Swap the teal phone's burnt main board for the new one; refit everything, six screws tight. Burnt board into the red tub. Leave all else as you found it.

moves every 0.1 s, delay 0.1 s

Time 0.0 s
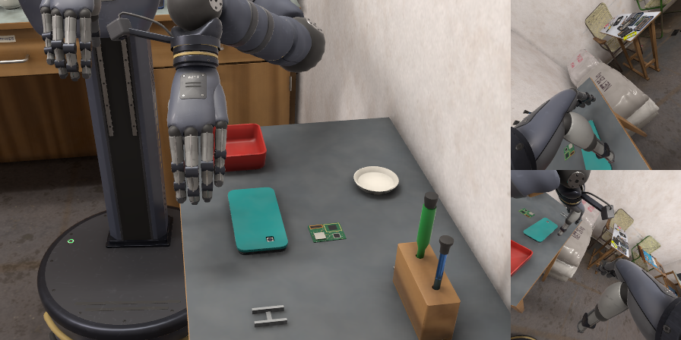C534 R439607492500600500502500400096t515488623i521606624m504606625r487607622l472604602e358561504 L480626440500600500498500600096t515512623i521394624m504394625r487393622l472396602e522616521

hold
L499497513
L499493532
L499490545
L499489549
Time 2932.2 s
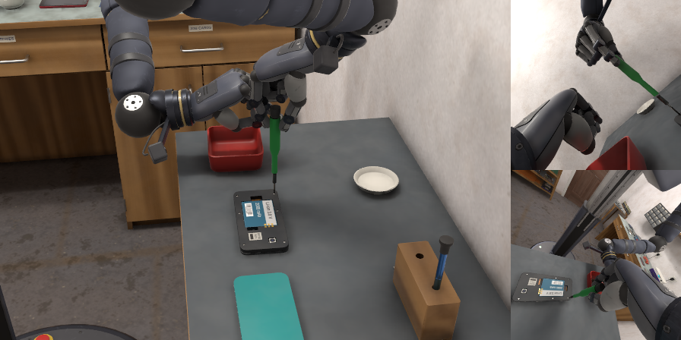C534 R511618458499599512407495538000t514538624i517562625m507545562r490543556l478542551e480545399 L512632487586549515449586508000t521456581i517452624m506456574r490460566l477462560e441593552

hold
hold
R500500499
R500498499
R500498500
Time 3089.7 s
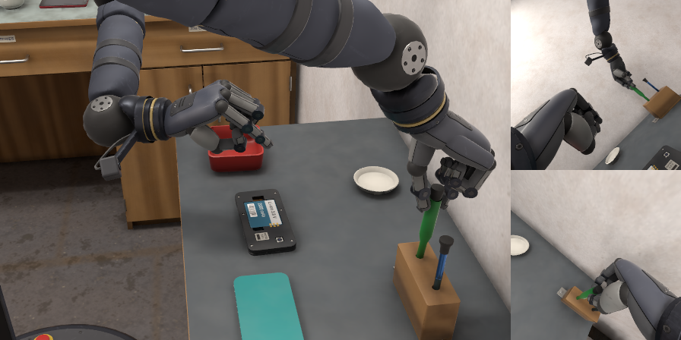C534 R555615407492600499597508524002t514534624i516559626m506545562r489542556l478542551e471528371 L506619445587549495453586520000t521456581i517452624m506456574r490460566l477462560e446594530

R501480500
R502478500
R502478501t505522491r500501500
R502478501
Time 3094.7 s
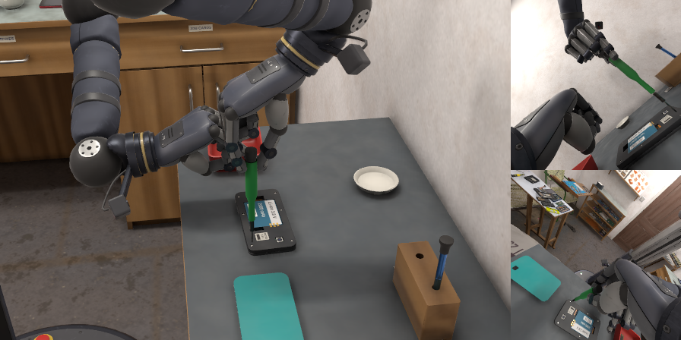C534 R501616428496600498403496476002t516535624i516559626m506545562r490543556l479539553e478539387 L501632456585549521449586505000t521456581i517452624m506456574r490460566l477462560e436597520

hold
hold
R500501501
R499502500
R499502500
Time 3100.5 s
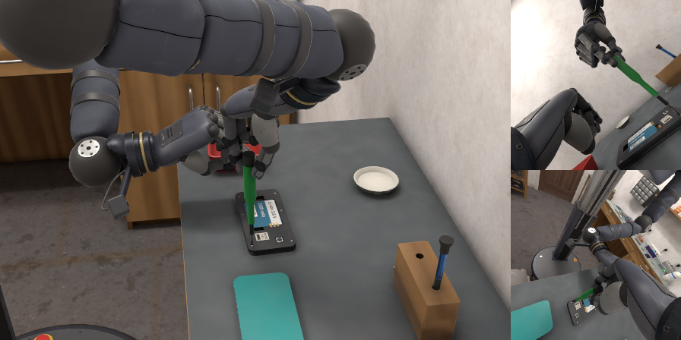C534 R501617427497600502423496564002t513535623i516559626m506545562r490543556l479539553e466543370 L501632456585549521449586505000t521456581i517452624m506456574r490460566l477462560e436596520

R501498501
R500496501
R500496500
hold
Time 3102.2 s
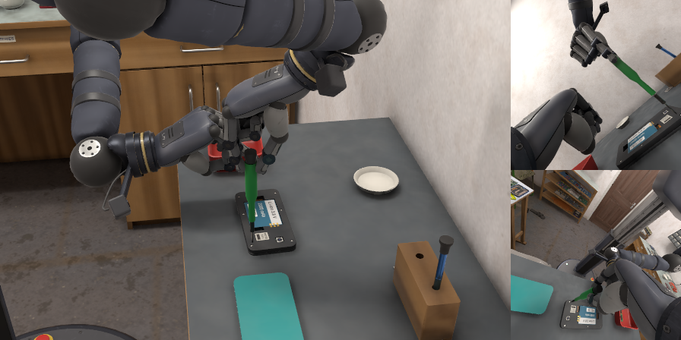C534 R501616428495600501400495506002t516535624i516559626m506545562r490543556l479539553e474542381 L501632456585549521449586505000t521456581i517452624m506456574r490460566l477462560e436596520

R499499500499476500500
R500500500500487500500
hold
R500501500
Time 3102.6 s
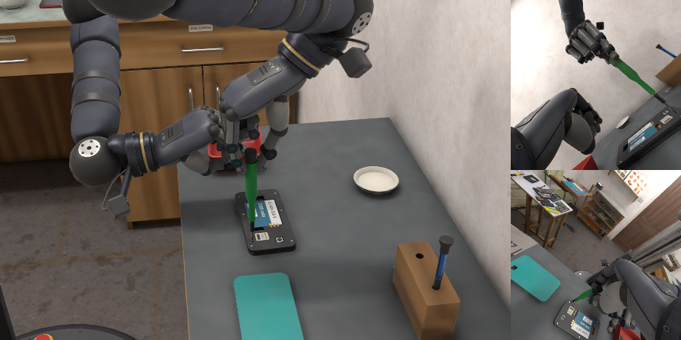C534 R502616428495600499403495476002t516535624i516559626m506545562r490543556l479539553e478540387 L501632456585549521449586505000t521456581i517452624m506456574r490460566l477462560e436597520

hold
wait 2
R499500500
R498501500
hold
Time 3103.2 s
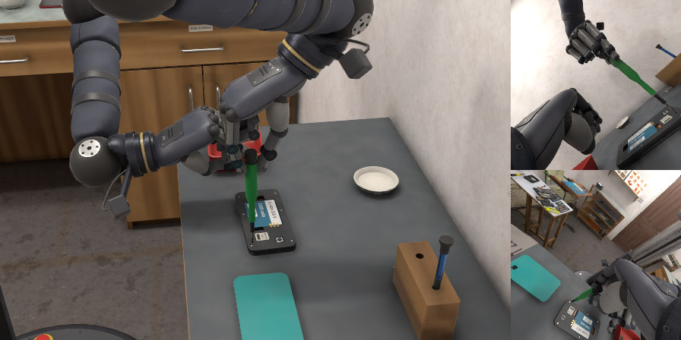C534 R501616428495600499403495476002t516535624i516559626m506545562r490543556l479539553e478540387 L501632456585549521449586505000t521456581i517452624m506456574r490460566l477462560e436597520

R500501499
hold
hold
hold
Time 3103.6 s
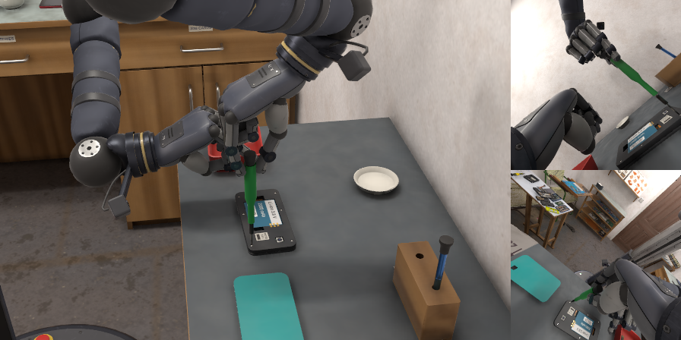C534 R501617428495600499403495476002t516535624i516559626m506545562r490543556l479539553e477541387 L501632456585549521449586505000t521456581i517452624m506456574r490460566l477462560e436597520

hold
R499500500
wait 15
R501500500
hold
hold
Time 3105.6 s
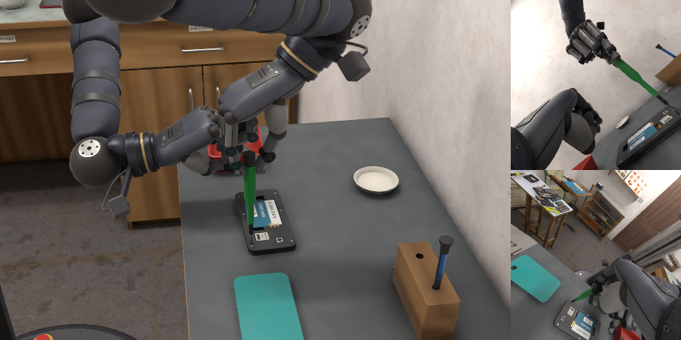C534 R501617427495600499403495476002t516535624i516559626m506545562r490543556l479539553e477541387 L501632456585549521449586505000t521456581i517452624m506456574r490460566l477462560e436597520

hold
R499501501
hold
R500501500
R500501500
hold
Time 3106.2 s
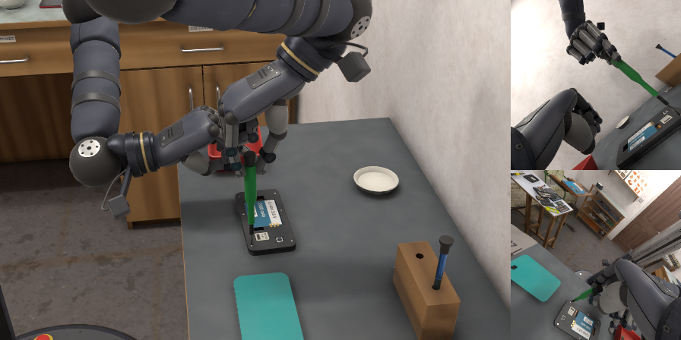C534 R501617428495600499403495476002t516535624i516559626m506545562r490543556l479539553e477541387 L501632456585549521449586505000t521456581i517452624m506456574r490460566l477462560e436597520

hold
R500499500
R500498500
hold
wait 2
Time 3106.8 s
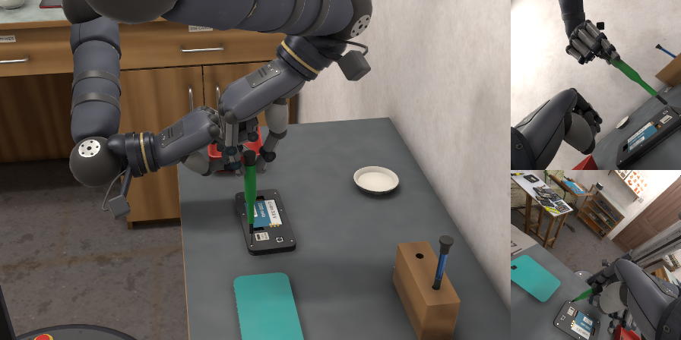C534 R501617428495600499403495476002t516535624i516559626m506545562r490543556l479539553e477541387 L501632456585549521449586505000t521456581i517452624m506456574r490460566l477462560e436597520

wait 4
R500500499
hold
R500500500
hold
hold
R500501500
R499503500
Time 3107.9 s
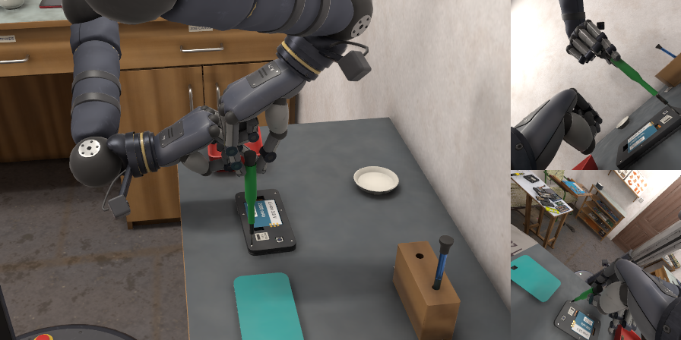C534 R501617427495600499403495476002t516535624i516559626m506545562r490543556l479539553e477541387 L501632456585549521449586505000t521456581i517452624m506456574r490460566l477462560e436597520

hold
hold
hold
R501500500
R500498500
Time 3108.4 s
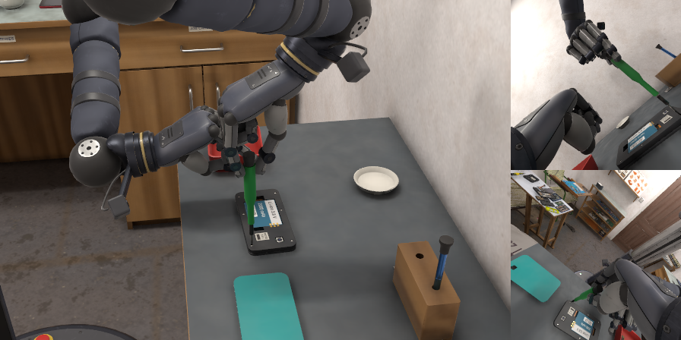C534 R501617428495600499403495476002t516535624i516559626m506545562r490543556l479539553e477541387 L501632456585549521449586505000t521456581i517452624m506456574r490460566l477462560e436597520

hold
hold
hold
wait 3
R501500500
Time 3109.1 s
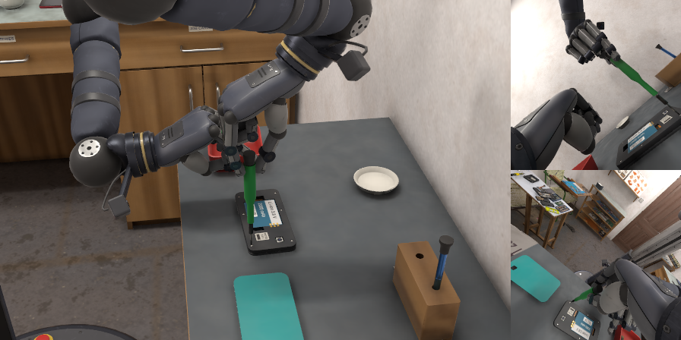C534 R501617428495600499403495476002t516535624i516559626m506545562r490543556l479539553e477541387 L501632456585549521449586505000t521456581i517452624m506456574r490460566l477462560e436597520

hold
R500500500
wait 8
R499501500
R499502500
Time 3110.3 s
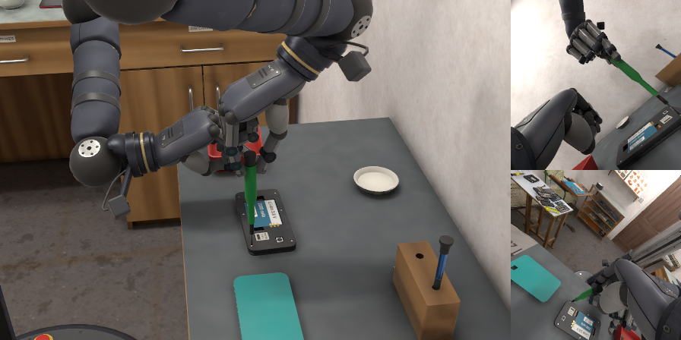C534 R501617427495600499403495476002t516535624i516559626m506545562r490543556l479539553e477541387 L501632456585549521449586505000t521456581i517452624m506456574r490460566l477462560e436597520

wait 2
R500502500
R501504500
R501505499
R500505499
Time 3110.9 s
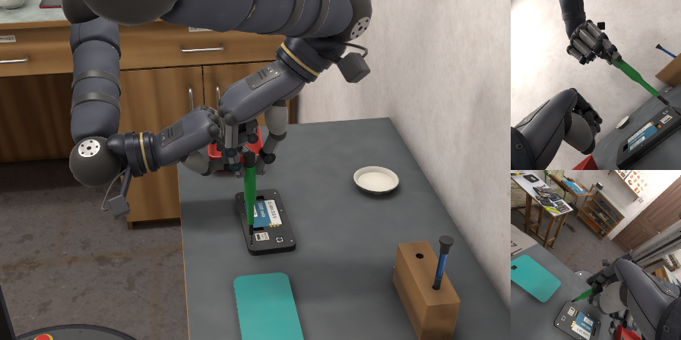C534 R501617427495600499403495476002t516535624i516559626m506545562r490543556l479539553e477541387 L501632456585549521449586505000t521456581i517452624m506456574r490460566l477462560e436597520

R500505499500503500500
R500505499500507500500
R500505499500512500500e498501496
R500505499500514500500
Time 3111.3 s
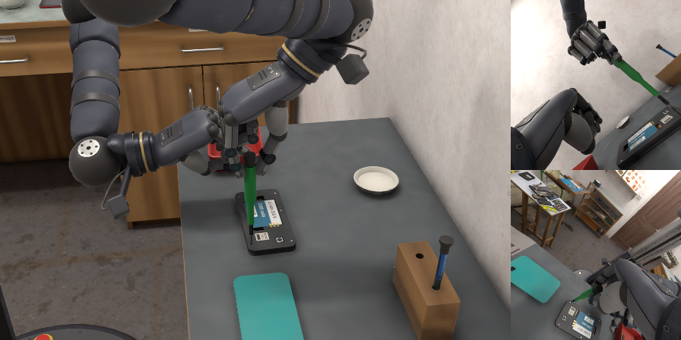C534 R501617427495600499402495481002t515535624i516559626m506545562r490543556l479539553e477542386 L501632456585549521449586505000t521456581i517452624m506456574r490460566l477462560e436597520

R500505499500512500500
R500505500500509500500
R500505500500506500500
hold
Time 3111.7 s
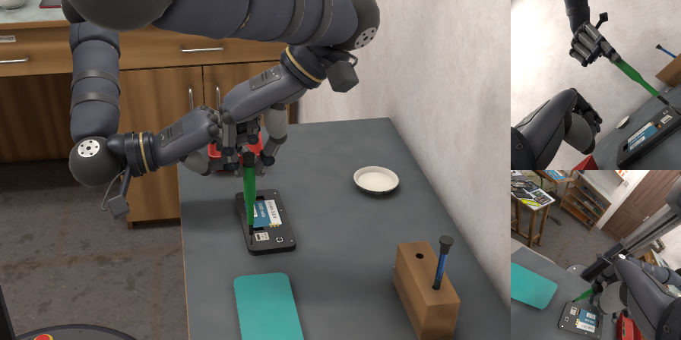C534 R501617427495600499400495498002t515535624i516559626m506545562r490543556l479539553e476542384 L501632456585549521449586505000t521456581i517452624m506456574r490460566l477462560e436596520

hold
R501505499500503500500
R501505499500507500500
R501505499500511500500
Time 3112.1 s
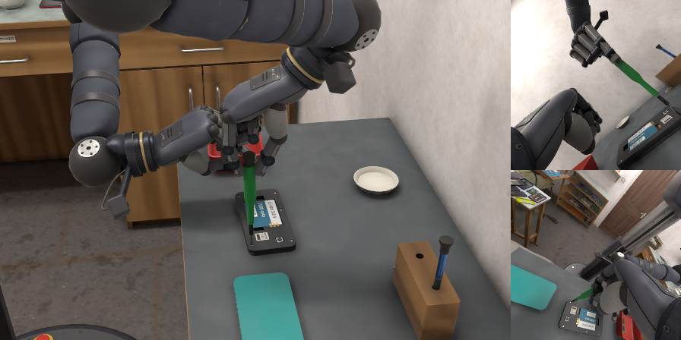C534 R501617427495600500400495501002t515535624i516559626m506545562r490543556l479539553e475542384 L501632456585549521449586505000t521456581i517452624m506456574r490460566l477462560e436596520

R500505499500514500500
R500505499500513500500
R500505499500509500500
R500505499500505500500
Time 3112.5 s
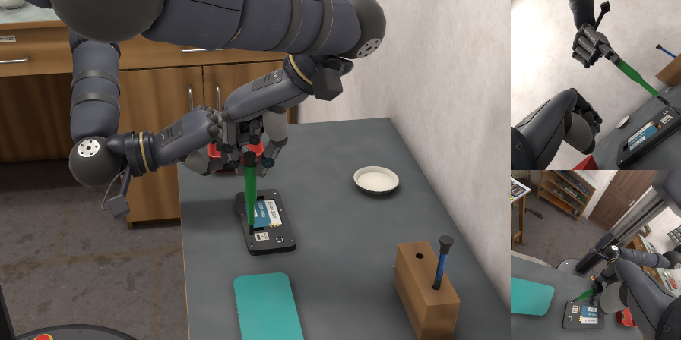C534 R501617427495600500402495518002t514535623i516559626m506545562r490543556l479539553e474543381 L501632456585549521449586505000t521456581i517452624m506456574r490460566l477462560e436596520

hold
R500505500
hold
R500505500501501500500
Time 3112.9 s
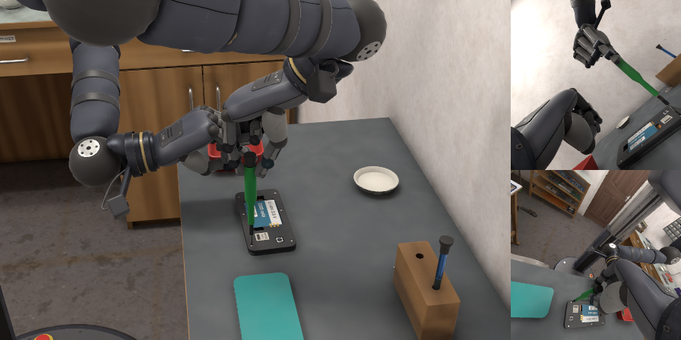C534 R501617427495600500403495523002t514535623i516559626m506545562r490543556l479539553e473543380 L501632456585549521449586505000t521456581i517452624m506456574r490460566l477462560e436596520

R500505499500504500500
R499505498500507500500
R499505498500511500500
R499505499500514500500e495501491
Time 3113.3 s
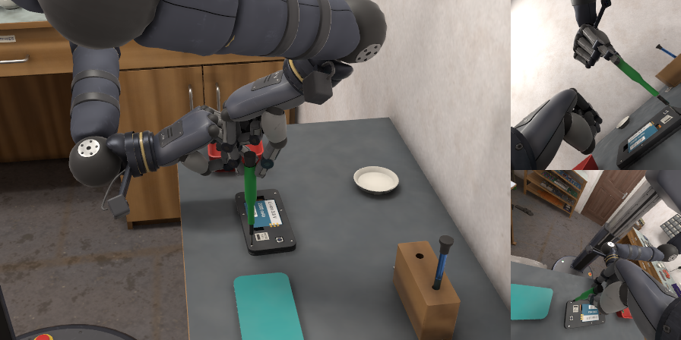C534 R501617427495600501405495529002t514535623i516559626m506545562r490543556l479539553e471543377 L501632456585549521449586505000t521456581i517452624m506456574r490460566l477462560e436596520

R500505499500513501500
R500505499500509500500
R500505500500505500500
hold
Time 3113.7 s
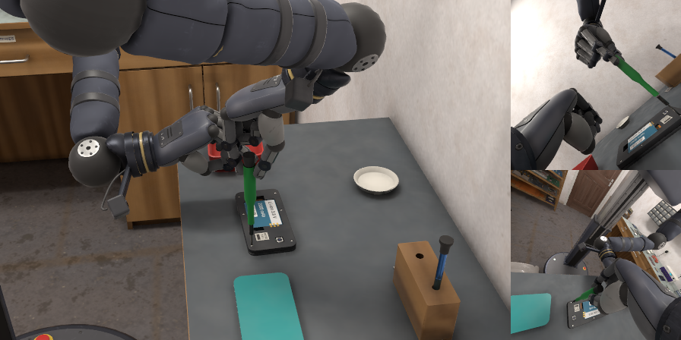C534 R501617427495600502410495543002t513535623i516559626m506545562r490543556l479539553e470543375 L501632456585549521449586505000t521456581i517452624m506456574r490460566l477462560e436597520

hold
R500505499500504500500
R499505499500507500500
R499505499500511500500
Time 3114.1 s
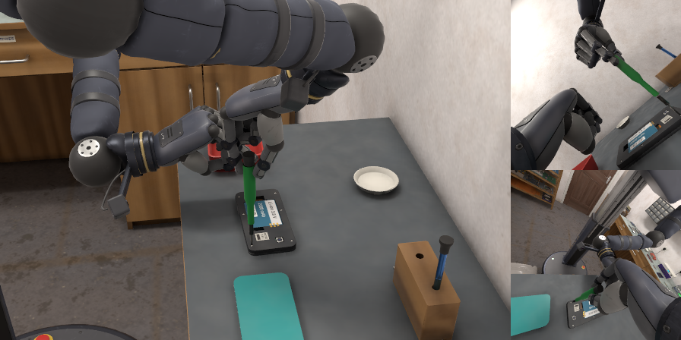C534 R501617427495600502412495546002t513535623i516559626m506545562r490543556l479539553e469543374 L501632456585549521449586505000t521456581i517452624m506456574r490460566l477462560e436597520

R499505499500514500500
R500505499500513500500
R500505500500509500500
R500505500500505500500
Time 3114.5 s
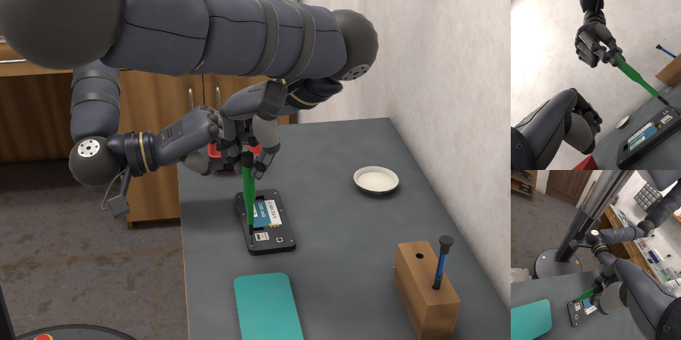C534 R500617427496600503422495562002t513535623i516559626m506545562r490543556l479539553e466544370 L501632456585549521449586505000t521456581i517452624m506456574r490460566l477462560e436597520

hold
hold
R500504500
R501502500
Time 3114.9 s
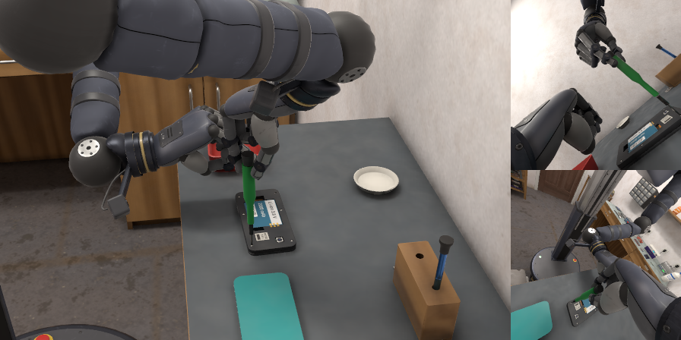C534 R500617427496600504423495564002t513535623i516559626m506545562r490543556l479539553e466544369 L501632456585549521449586505000t521456581i517452624m506456574r490460566l477462560e436597520

R501501500
R501500501
R501498501
R501496501
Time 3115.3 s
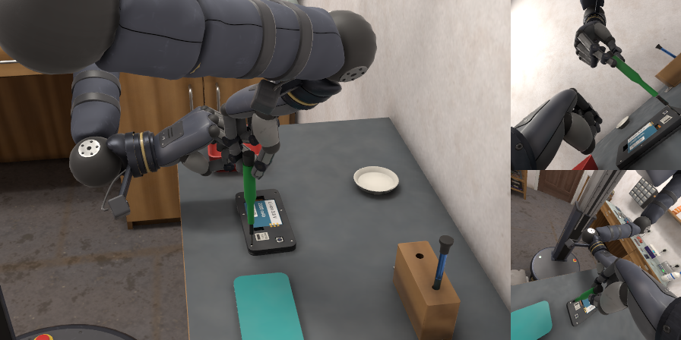C534 R501617428496600503423495564002t514535624i516559626m506545562r490543556l479539553e466544370 L501632456585549521449586505000t521456581i517452624m506456574r490460566l477462560e436597520

hold
R501498500500500501500
hold
hold
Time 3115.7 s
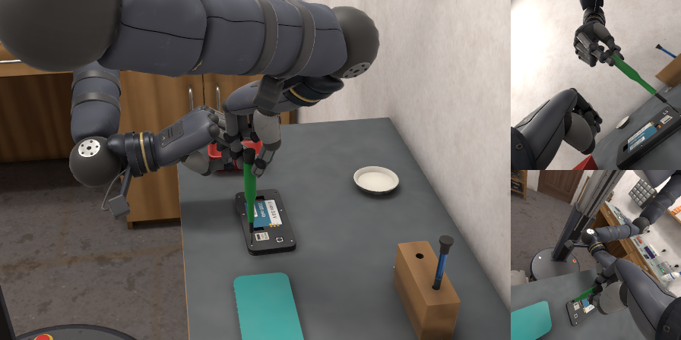C534 R501616428495600503424494564002t516535624i516559626m506545562r490543556l479539553e466543370 L501632456585549521449586505000t521456581i517452624m506456574r490460566l477462560e436597520

R500501500
hold
R499501500
hold
hold
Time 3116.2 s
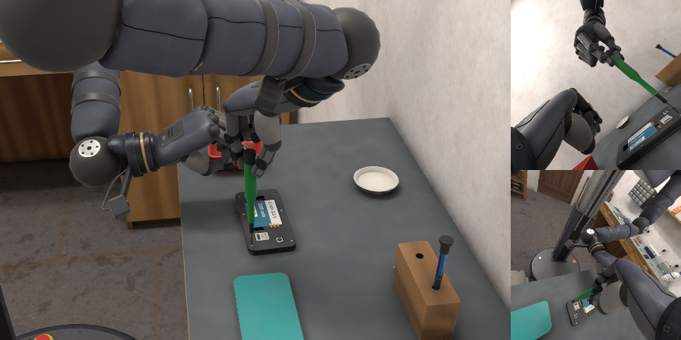C534 R501616428495600503423494564002t516535624i516559626m506545562r490543556l479539553e466544370 L501632456585549521449586505000t521456581i517452624m506456574r490460566l477462560e436597520

hold
R501500500501492500500e506497507
R501499500501482501500
R501499501500470501500
R500500501499462500500
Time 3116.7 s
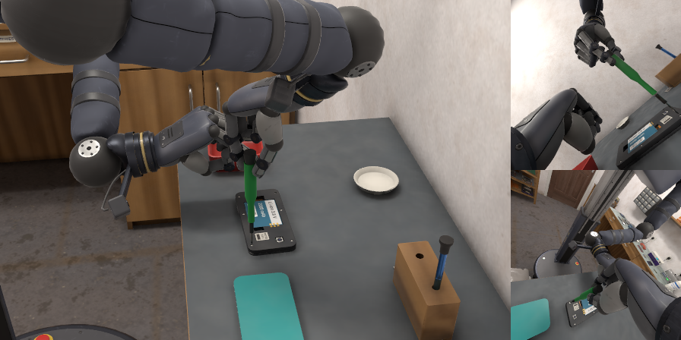C534 R501616427494600504416493554002t516535624i516559626m506545562r490543556l479539553e468543373 L501632456585549521449586505000t521456581i517452624m506456574r490460566l477462560e436596520

R500499502500458499500e519494528
R500499501500459500500
R500499500499467500500
R500500500499476500500
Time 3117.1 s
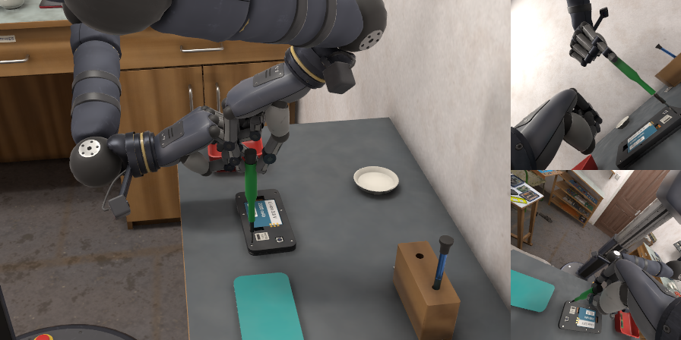C534 R501616428493600499401493492002t516535624i516559626m506545562r490543556l479539553e477541386 L501632456585549521449586505000t521456581i517452624m506456574r490460566l477462560e436597520

R500500500500487500500
hold
hold
R499501500
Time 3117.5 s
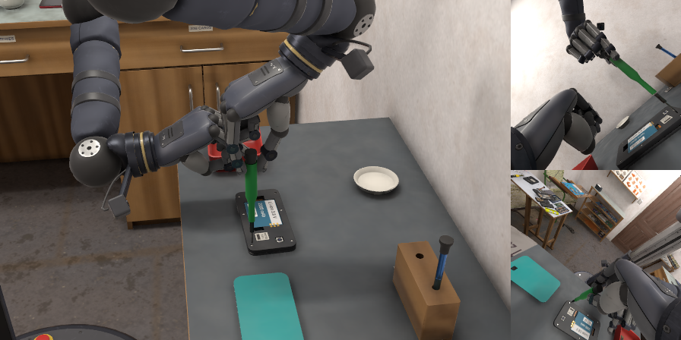C534 R501616427494600498403493476002t516535624i516559626m506545562r490543556l479539553e478541387 L501632456585549521449586505000t521456581i517452624m506456574r490460566l477462560e436597520

hold
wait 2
R500501500
hold
R500501500
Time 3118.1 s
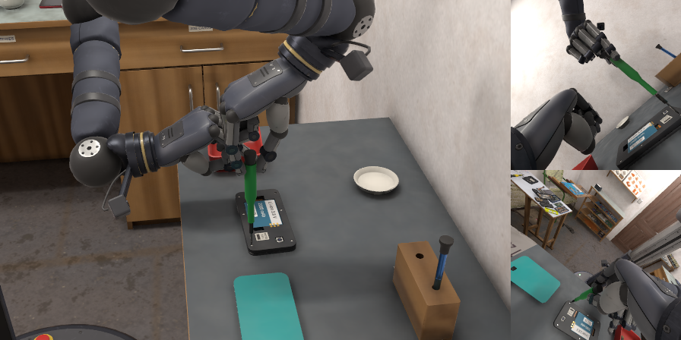C534 R501617427494600498403493477002t516535624i516559626m506545562r490543556l479539553e478541387 L501632456585549521449586505000t521456581i517452624m506456574r490460566l477462560e436597520

hold
hold
hold
R500500501
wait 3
R499501500
R499502500
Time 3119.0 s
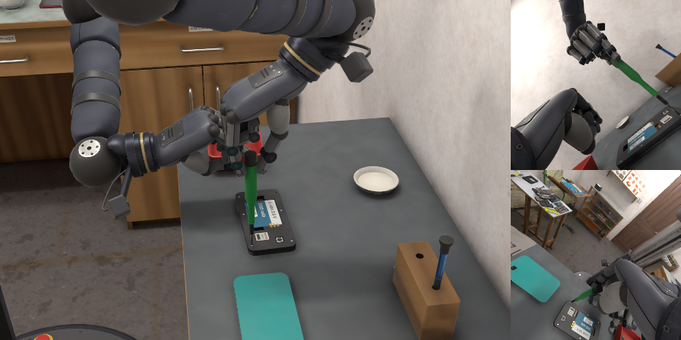C534 R501617428494600498403493477002t516535624i516559626m506545562r490543556l479539553e478541388 L501632456585549521449586505000t521456581i517452624m506456574r490460566l477462560e436597520

hold
hold
R500500500
R500498500
hold
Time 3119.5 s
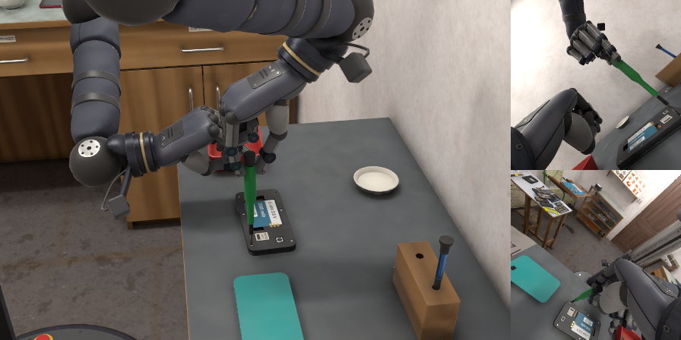C534 R501617428494600498403493476002t516535624i516559626m506545562r490543556l479539553e478541388 L501632456585549521449586505000t521456581i517452624m506456574r490460566l477462560e436597520

hold
R500500500
hold
hold
hold
hold
R500500500
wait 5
R500501500
R500502500
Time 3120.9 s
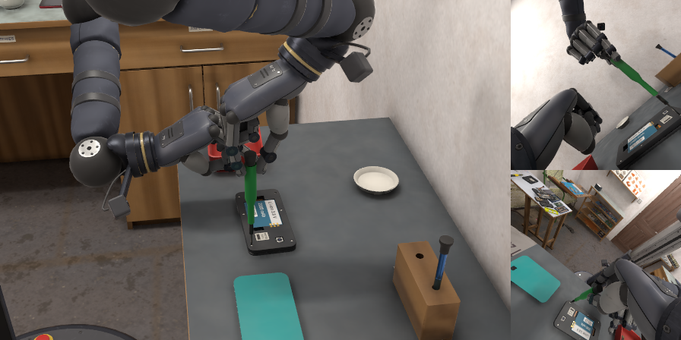C534 R501617428494600498403493477002t516535624i516559626m506545562r490543556l479539553e478541388 L501632456585549521449586505000t521456581i517452624m506456574r490460566l477462560e436597520

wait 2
R500502500
R500503499
R500505499
R500505499
R500505499500503500500
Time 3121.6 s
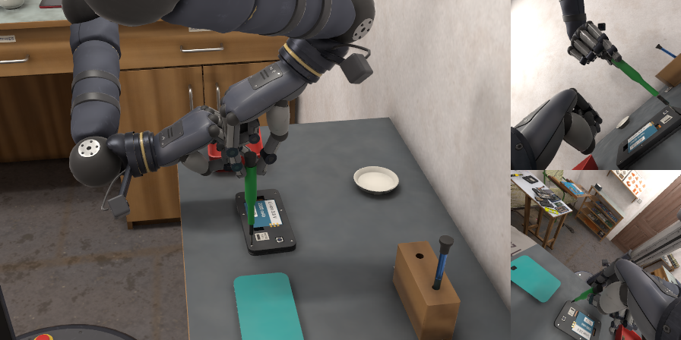C534 R501617427494600498403493477002t516535624i516559626m506545562r490543556l479539553e477542388 L501632456585549521449586505000t521456581i517452624m506456574r490460566l477462560e436597520

R501505499500507500500
R500505499500511500500e499500497
R500505499500514500500e498500495
R500505499500513500500e496503494
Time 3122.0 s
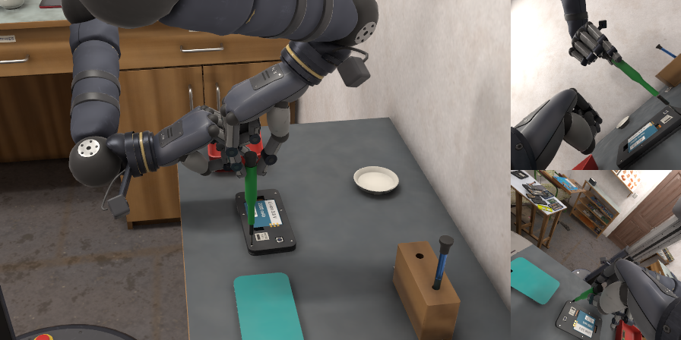C534 R501617428494600499401493485002t515535624i516559626m506545562r490543556l479539553e477542387 L501632456585549521449586505000t521456581i517452624m506456574r490460566l477462560e436596520

R500505499500509500500
R500505499500505500500
R500505499
hold
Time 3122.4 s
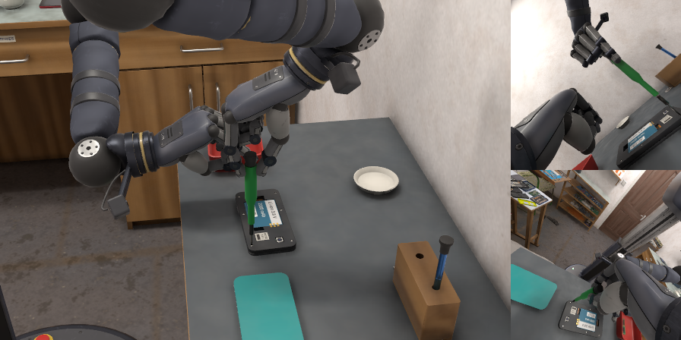C534 R501617427494600499400494499002t515535624i516559626m506545562r490543556l479539553e476542385 L501632456585549521449586505000t521456581i517452624m506456574r490460566l477462560e436596520

hold
R500505499500504500500
R500505498500507500500
R499505498500511500500
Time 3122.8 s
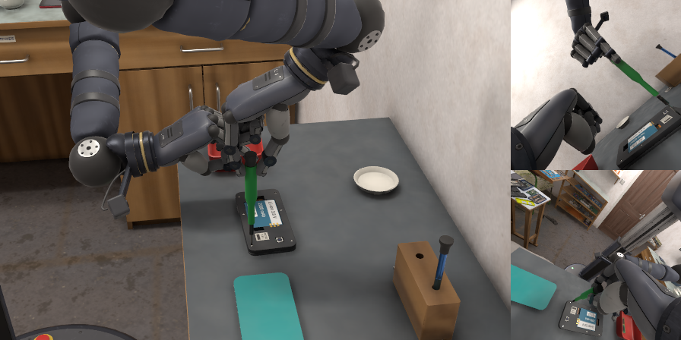C534 R502617427494600500400494503002t515535624i516559626m506545562r490543556l479539553e475542384 L501632456585549521449586505000t521456581i517452624m506456574r490460566l477462560e436596520

R499505498500514501500
R500505499500513501500
R500505499500510500500
hold
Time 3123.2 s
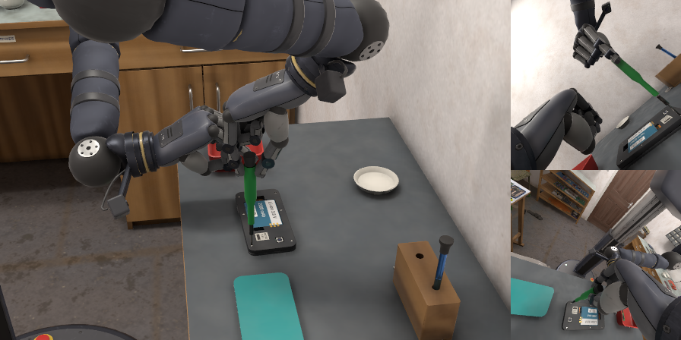C534 R501617427493600501402493520002t514535623i516559626m506545562r490543556l479539553e473543381 L501632456585549521449586505000t521456581i517452624m506456574r490460566l477462560e436596520

R500505499500502500500
hold
R500505499
R500505499500501500500
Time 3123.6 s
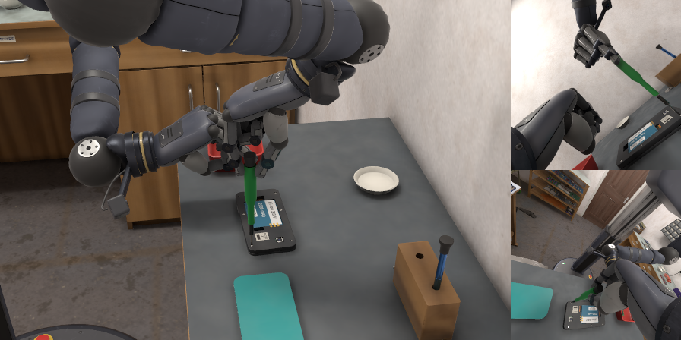C534 R501617427493600501403493523002t514535623i516559626m506545562r490543556l479539553e473543380 L501632456585549521449586505000t521456581i517452624m506456574r490460566l477462560e436596520

R499505499500503500500
R499505499500507500500
R499505498500511500500
R499505498500514500500
